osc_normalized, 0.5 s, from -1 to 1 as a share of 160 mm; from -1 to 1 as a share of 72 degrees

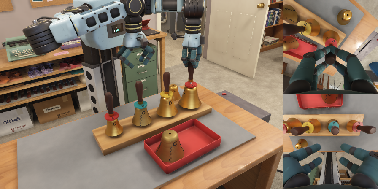R 389 -195 282, 0 0 -100, -34 -94 0, 41, tips 18 -28 113, 19 29 113, -19 28 113, -19 -29 113. L 507 10 246, 0 0 -100, -17 99 0, 0, tips 19 4 130, 19 -5 131, -19 -4 130, -19 5 130. Base. Camera 946 -747 599, -61 62 -49, 74 67 -6

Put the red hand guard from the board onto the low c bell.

[0.000, 0.000, 0.000, 0.000, 0.000, 0.000, 0.28, 0.000, 0.000, 0.000, 0.000, 0.000, 0.000, 0.000, 0.000, 0.000, 0.000, 0.000, 0.000, 0.009, 0.006, -0.029, 0.000, 0.000, 0.000, 1.00, 0.000, 0.000, 0.000, 0.000, 0.000, 0.000, 0.000, 0.000, 0.000, 0.000, 0.000, 0.000, 0.000, 0.000, 0.000]
